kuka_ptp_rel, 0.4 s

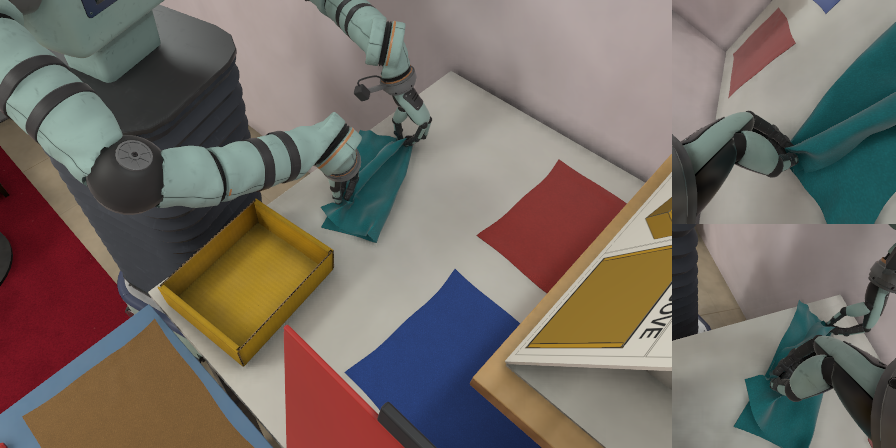R joints 66 24 -81 76 98 -60 -15, 442 18 23, 0 -22 -97, -3 97 -22, 2, tips 13 33 103, 18 49 105, 4 48 104. L joints 26 30 -30 97 50 -98 73, 479 206 24, -22 -2 -98, -97 -10 22, 1, tips 14 -34 103, 18 -49 105, 4 -47 105. Torso joints 313. Base. Camera 739 -505 780, -29 50 -81, 87 49 -1

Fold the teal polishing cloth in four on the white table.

R: PTP_REL {A1 -0.92, A2 1.19, A3 0.93, A4 0.88, A5 0.56, A6 0.86, A7 -1.72}
R: GRIP(18.7)
R: SET_thumb({thumb_x 0.6, thumb_y -5.6, thumb_z -0.5})
R: SET_index({index_x -0.3, index_y 6.1, index_z -0.7})
R: SET_middle({middle_x -0.9, middle_y 4.4, middle_z 0.1})
L: PTP_REL {A1 -1.14, A2 0.37, A3 -0.20, A4 1.59, A5 -2.11, A6 1.59, A7 0.15}
L: GRIP(18.5)
L: SET_thumb({thumb_x -0.7, thumb_y 5.9, thumb_z 0.1})
L: SET_index({index_x 0.3, index_y -7.2, index_z -0.1})
L: SET_middle({middle_x 0.2, middle_y -6.9, middle_z 0.0})
